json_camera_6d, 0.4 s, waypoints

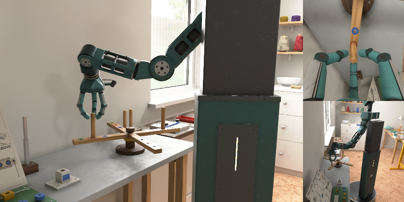R -230 55 1181, -1 99 16, 5 16 -99, 28, tips 0 -23 152, 19 11 152, -19 11 152. Base. Camera 412, 1 -99 -16
{"arm": {"position": [-0.230, 0.055, 1.181], "rotation": [0.999, -0.002, 0.052, 0.052, 0.159, -0.986], "gripper": 0.028, "thumb": [0.000, -0.023, 0.152], "index": [0.019, 0.011, 0.152], "middle": [-0.019, 0.011, 0.152]}, "base": [0.000, 0.000, 0.000]}

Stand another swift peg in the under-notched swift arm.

{"arm": {"position": [-0.224, 0.009, 1.195], "rotation": [0.999, 0.003, 0.042, 0.041, 0.153, -0.987], "gripper": 0.030, "thumb": [0.000, -0.024, 0.153], "index": [0.020, 0.012, 0.152], "middle": [-0.020, 0.012, 0.152]}, "base": [0.000, 0.000, 0.000]}
